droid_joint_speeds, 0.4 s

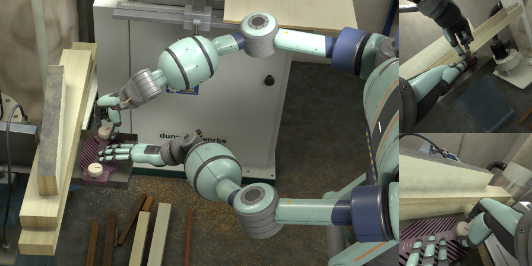R joints 85 27 -102 60 -126 58 -89, 758 -241 893, 12 15 -98, 79 -61 1, 18, tips 14 22 124, 15 68 125, 7 43 65, -10 41 57. L joints 67 -9 -94 54 14 -55 81, 665 -160 826, 30 -5 -95, -94 16 -31, 30, tips 55 -104 75, 27 -144 96, 4 -154 101, -18 -145 97. Torso joints 412. Camera 478 1079 2108, 1 -74 -67, -100 -7 6

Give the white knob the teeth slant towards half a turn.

[-0.08, -0.40, 0.05, -0.37, -0.20, 0.79, 1.60, 0.96, 0.000, 0.000, 0.000, 0.000, 0.000, 0.000, 0.000, 0.003, -0.005, 0.000, 0.006, -0.004, 0.00, 0.00, 0.00, -0.01, 0.00, 0.00, 0.00, 0.85, 0.000, 0.000, 0.000, 0.002, 0.002, 0.003, 0.000, 0.000, 0.000, 0.000, 0.003, 0.002, 0.000]
